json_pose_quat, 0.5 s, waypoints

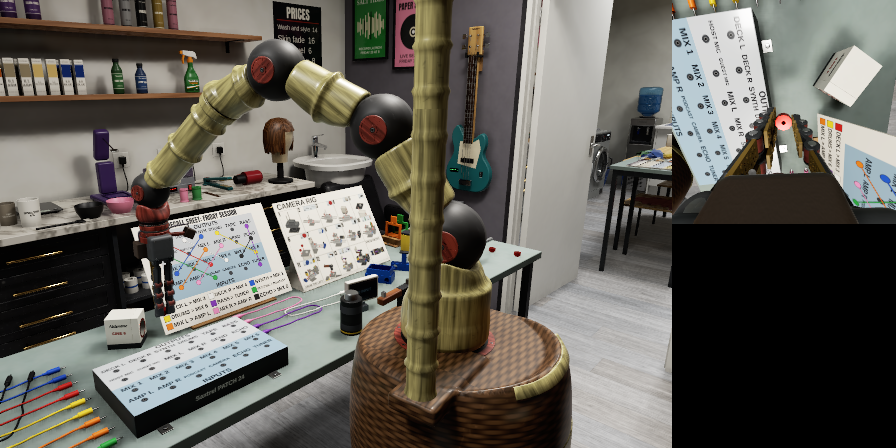R 672 195 132, 1 1 -100, 98 -20 1, 23. Base. Camera -335 765 629, 61 -74 -27, -77 -63 -1
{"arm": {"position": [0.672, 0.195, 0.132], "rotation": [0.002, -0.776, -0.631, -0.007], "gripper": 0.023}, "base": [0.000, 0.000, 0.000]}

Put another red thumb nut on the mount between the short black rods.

{"arm": {"position": [0.613, 0.010, 0.160], "rotation": [0.004, -0.785, -0.620, -0.003], "gripper": 0.012}}
